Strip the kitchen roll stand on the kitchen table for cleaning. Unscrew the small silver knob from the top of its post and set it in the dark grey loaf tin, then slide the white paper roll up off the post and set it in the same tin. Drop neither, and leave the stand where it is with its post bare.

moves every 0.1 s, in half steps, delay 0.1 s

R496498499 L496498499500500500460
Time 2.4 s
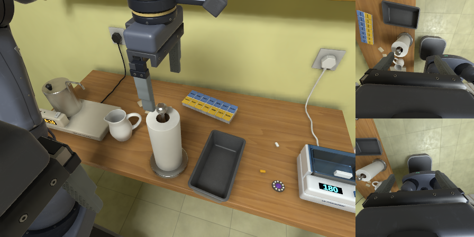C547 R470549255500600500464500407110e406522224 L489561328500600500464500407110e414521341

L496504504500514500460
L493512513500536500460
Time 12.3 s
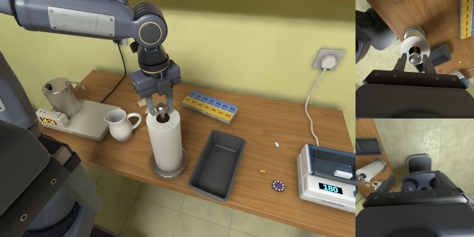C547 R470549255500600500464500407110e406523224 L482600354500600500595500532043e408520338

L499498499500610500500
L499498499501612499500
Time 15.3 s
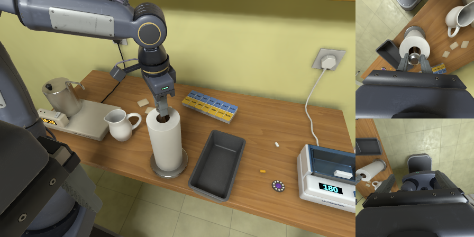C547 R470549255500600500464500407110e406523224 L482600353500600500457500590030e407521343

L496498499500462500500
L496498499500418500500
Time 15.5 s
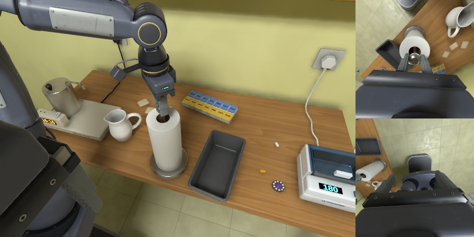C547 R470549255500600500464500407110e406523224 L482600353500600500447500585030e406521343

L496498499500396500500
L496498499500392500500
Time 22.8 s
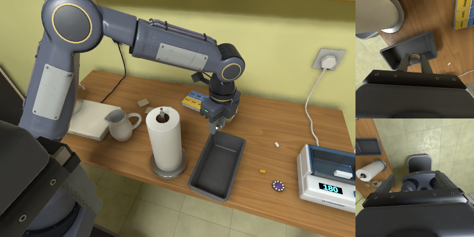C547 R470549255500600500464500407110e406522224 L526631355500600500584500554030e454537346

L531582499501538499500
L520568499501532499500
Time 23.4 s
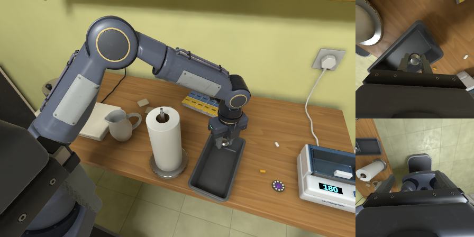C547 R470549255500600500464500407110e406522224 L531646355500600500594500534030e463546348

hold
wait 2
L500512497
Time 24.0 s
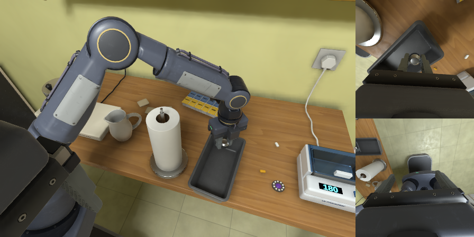C547 R470549255500600500464500407110e406522224 L531648355500600500594500534030e465548348

L499572499
L497566500
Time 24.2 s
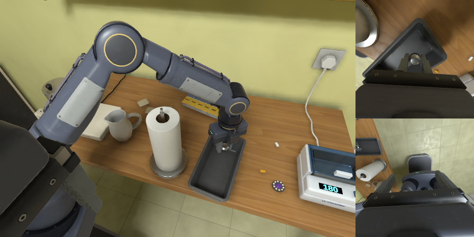C547 R470549255500600500464500407110e406522224 L531657355500600500594500534030e468552348

L497550497499500499500e516530512
L497528497
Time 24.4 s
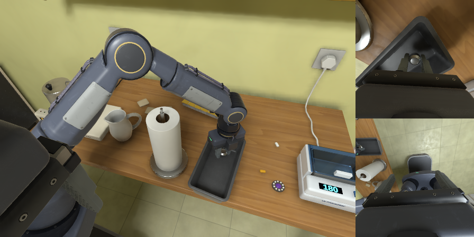C547 R470549255500600500464500407110e406522224 L531664355500600500594500534030e470555350

L497514500500500500514
hold
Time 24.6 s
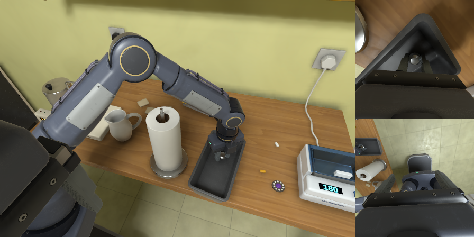C547 R470549255500600500464500407110e406522224 L531665355500600500594500534030e471556350

hold
R499500499
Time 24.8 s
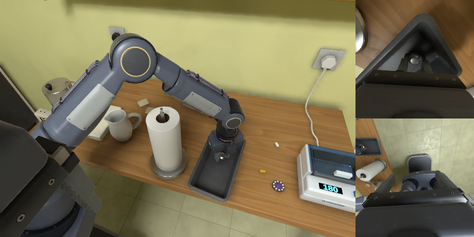C547 R470549255500600500464500407110e406522224 L531665355500600500594500534034e471556350

hold
hold
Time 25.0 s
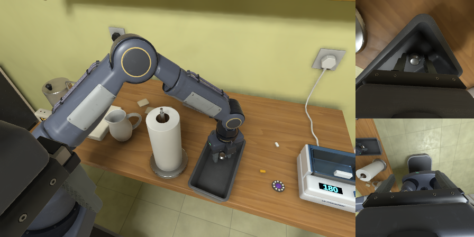C547 R470549255500600500464500407110e406522224 L531666355500600500594500534044e471557350

hold
hold
L499482499
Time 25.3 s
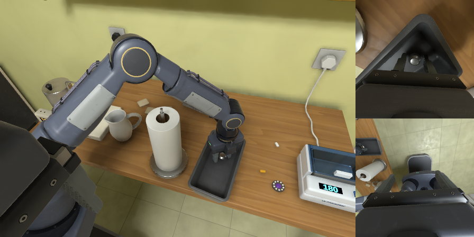C547 R470549255500600500464500407110e406522224 L531666355500600500594500534044e471556350

L499462499501502499500
L499432499503518500500
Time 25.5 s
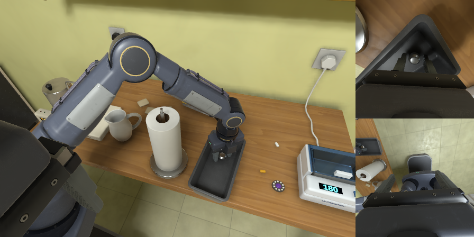C547 R470549255500600500464500407110e406522224 L531662355500600500594500533044e469554350

L494408500504536501540
L486398501507548501540
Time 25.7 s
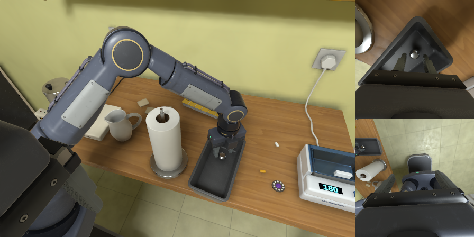C547 R470549255500600500464500407110e406522224 L531653355500600502598500521044e466549349

L479394499510556501540
L467400500508556500540
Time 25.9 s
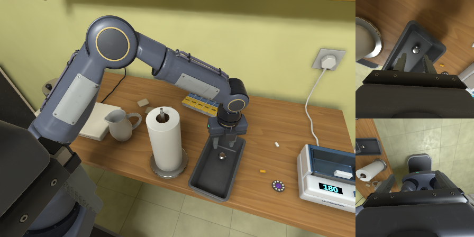C547 R470549255500600500464500407110e406522224 L529641355500600505600500500053e460543348

L459402500508558500540
L452404502510558498540
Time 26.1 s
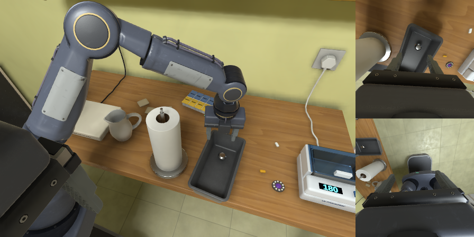C547 R470549255500600500464500407110e406522224 L523628355503600509596500472089e452536347

L449406499508556497528
L448406498508556497500
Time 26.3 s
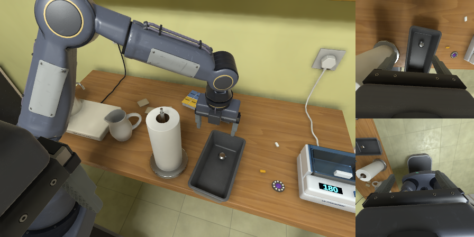C547 R470549255500600500464500407110e406522224 L518617355507599511588499452109e443530346

L445406498508558497500
L436414498507558495500
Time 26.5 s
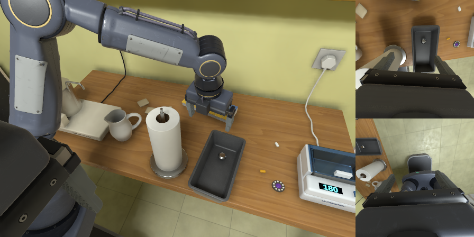C547 R470549255500600500464500407110e406522224 L513610355510599512579500438109e433525344

L425428496505558494500
L412448495507558493500
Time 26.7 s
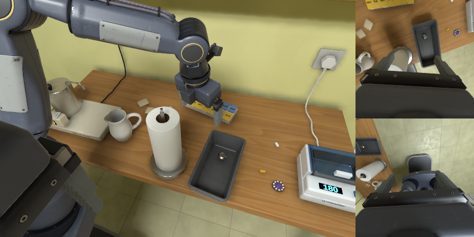C547 R470549255500600500464500407110e406522224 L505602355515598512563499422109e421521340

L406468495505556494500
L412484495503548494500e409488451
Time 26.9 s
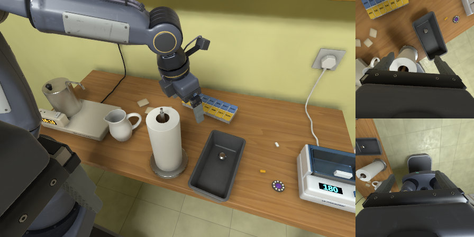C547 R470549255500600500464500407110e406522224 L493598354522597509541500409109e409519335

L425496496503542494500
L447500495503530497500
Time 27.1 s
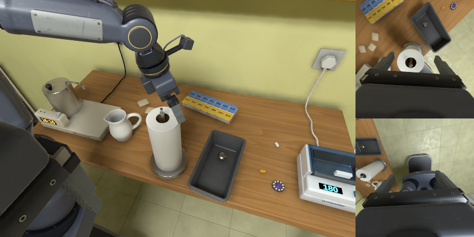C547 R470549255500600500464500407110e406523224 L487598354524597507530500405109e400518330

L470500497501518499500
L484500499
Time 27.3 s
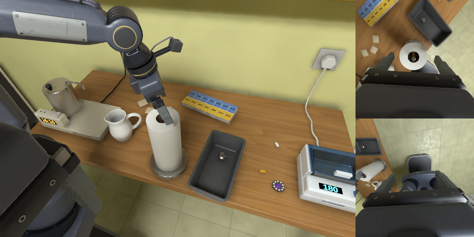C547 R470549255500600500464500407110e406523224 L483598354526596506522500402109e396518328

L493498499
hold
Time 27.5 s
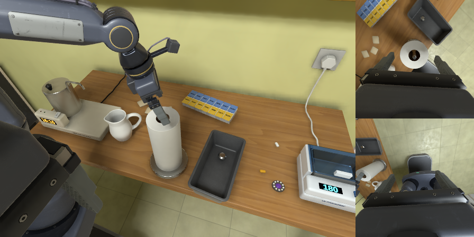C547 R470549255500600500464500407110e406523224 L483598354526596506522500402109e396518328

hold
hold
L496510499
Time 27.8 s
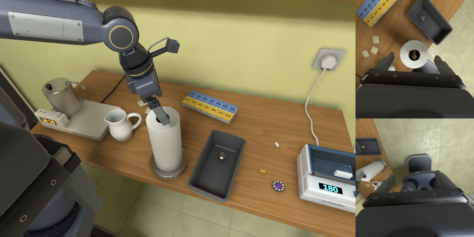C547 R470549255500600500464500407110e406523224 L483598354525597506522500402109e396518328

L496526499
L497550497
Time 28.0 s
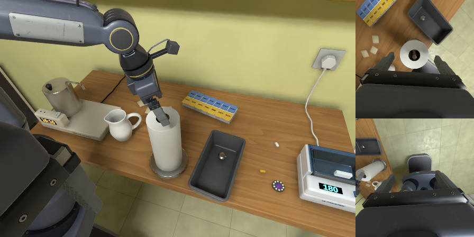C547 R470549255500600500464500407110e406523224 L483601354525597506522500402109e397518328

L499566499
L497566500
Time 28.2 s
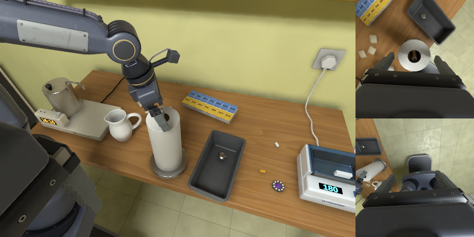C547 R470549255500600500464500407110e406523224 L483608353525597506522500402109e400518330

L497556500500500500497
L497540497
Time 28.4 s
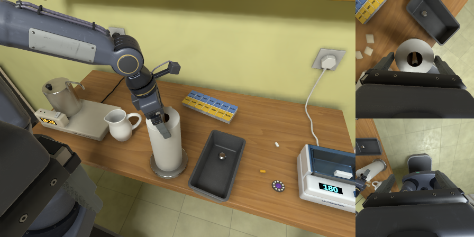C547 R470549255500600500464500407110e406523224 L483615354525597506522500402109e403518331

L497524497
L497510497500500500497
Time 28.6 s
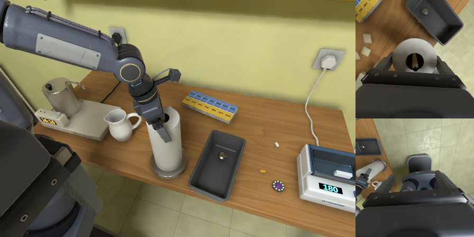C547 R470549255500600500464500407110e406523224 L483618353525597506522500402106e405518332

hold
L499496499500500500497
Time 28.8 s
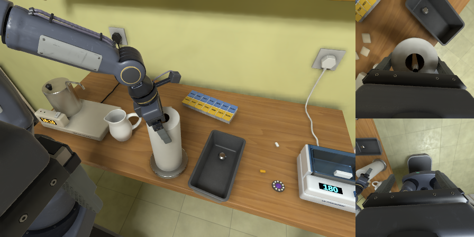C547 R470549255500600500464500407110e406523224 L483618353525597506522500402104e405518332

hold
L497498500501500499497
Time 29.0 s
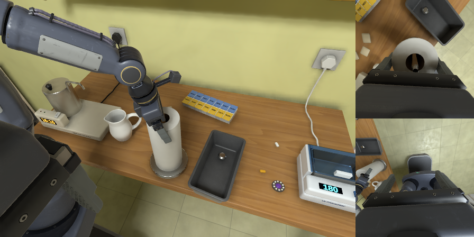C547 R470549255500600500464500407110e406523224 L483618353525597506522500402101e405518332

L496498499
L496498499500500500497
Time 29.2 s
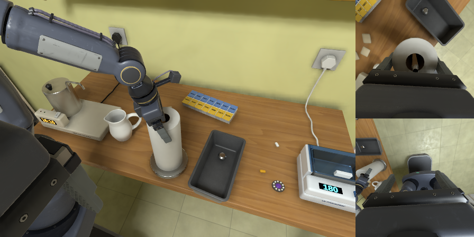C547 R470549255500600500464500407110e406523224 L483618354525597506522500402099e405518332

L499498499
L499498499500500500497
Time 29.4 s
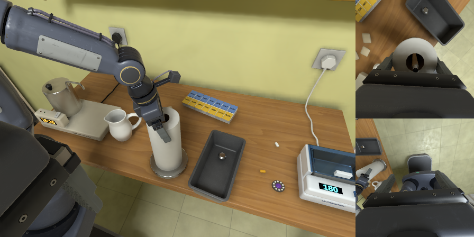C547 R470549255500600500464500407110e406523224 L483618354525597506522500403098e405518332

L499496499
L497488497500500500497
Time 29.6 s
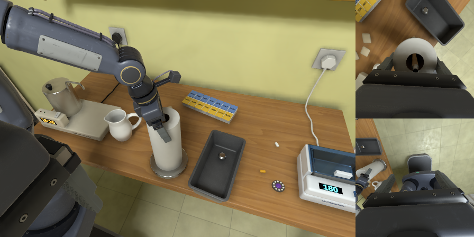C547 R470549255500600500464500407110e406523224 L483618354525597506522500403096e405518332

L497476497
L497454500500500500497
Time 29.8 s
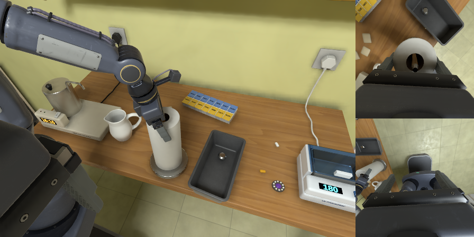C547 R470549255500600500464500407110e406523224 L482615353525597506522500402095e403518332

L497434500
L499414499501500499497
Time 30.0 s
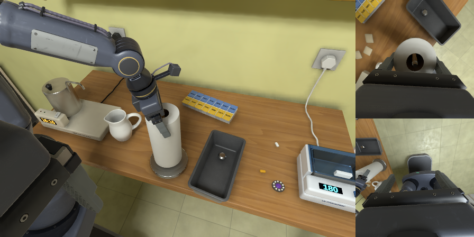C547 R470549255500600500464500407110e406523224 L483609354525597506522500402094e400518330

L499400499
L497398497499500499497
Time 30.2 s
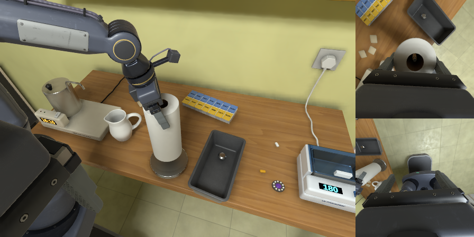C547 R470549255500600500464500407110e406523224 L483598354525597506522500402093e396518329

L496396499
L497396500500500500497e488500489
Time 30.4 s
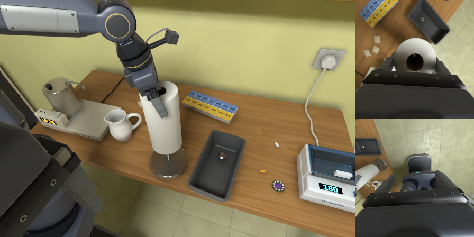C547 R470549255500600500464500407110e406523224 L482584354525597505522499402093e393519328

L499396499
L499396499500500500497
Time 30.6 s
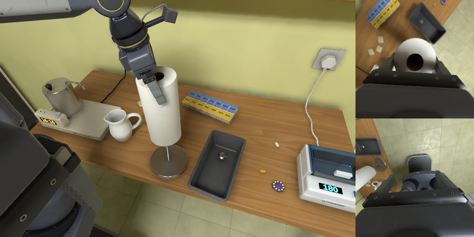C547 R470549255500600500464500407110e406523224 L482576354525597505522500403092e393519327

L499396499
L497402500501500499497
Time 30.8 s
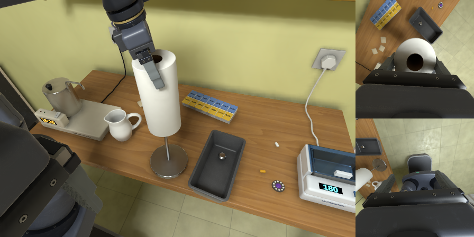C547 R470549255500600500464500407110e406523224 L482564354525597505522499402092e393519328

L497408500
L499432499
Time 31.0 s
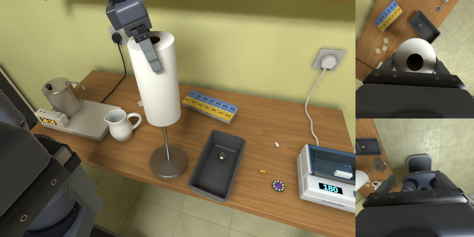C547 R470549255500600500464500407110e406523224 L482552354526596506522500402092e395519329

L499454499500500500497
L497478497
